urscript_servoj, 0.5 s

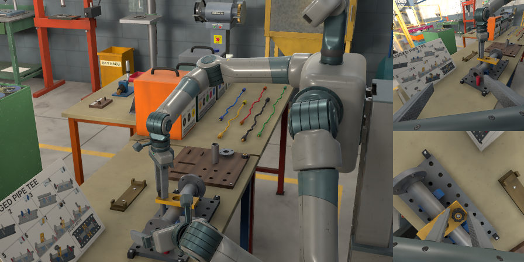R joints 86 12 -107 90 -95 73 38, 589 13 119, 0 0 -100, 66 -75 0, 43. L joints -13 30 49 123 -84 88 -44, 428 425 261, 65 -65 -41, -71 -71 0, 128. Torso joints 846. Base. Camera -8 1430 986, 29 -88 -38, -95 -31 -1
servoj([1.4939, 0.2055, -1.8613, 1.5677, -1.6534, 1.2667, 0.6710]) # right
rq_move(169) # right
servoj([-0.2326, 0.5233, 0.8484, 2.1551, -1.4606, 1.5381, -0.7731]) # left
rq_move(0) # left
set_torso([0.846])
set_base([0.000, 0.000, 0.0000])

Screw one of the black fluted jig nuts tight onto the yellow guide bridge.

servoj([1.5050, 0.2057, -1.8796, 1.5715, -1.6445, 1.2449, -0.4479]) # right
servoj([-0.2330, 0.5227, 0.8479, 2.1544, -1.4612, 1.5380, -0.7746]) # left
set_base([0.000, 0.000, 0.0004])
